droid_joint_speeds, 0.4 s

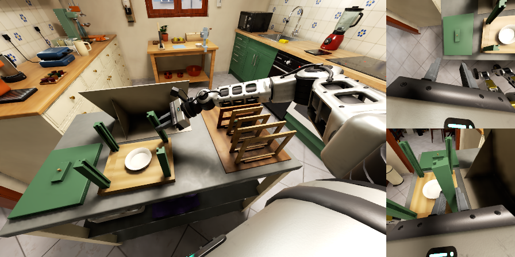R joints 82 51 -104 98 -38 23 101, 501 -79 155, 28 83 -48, 96 -24 15, 23. L joints 107 71 -73 116 -90 107 14, 408 332 367, 36 11 -93, -45 -85 -27, 46. Torso joints 472. Base. Head -26 45. Camera 113 -36 507, 63 -31 -71, -44 -90 0

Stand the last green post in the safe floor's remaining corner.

[-0.05, -0.02, 0.01, -0.01, 0.01, -0.03, -0.03, 1.00, 0.00, 0.00, 0.00, 0.00, 0.00, 0.00, 0.00, 0.58, 0.000, 0.000, 0.000, 0.000, 0.00, 0.00]
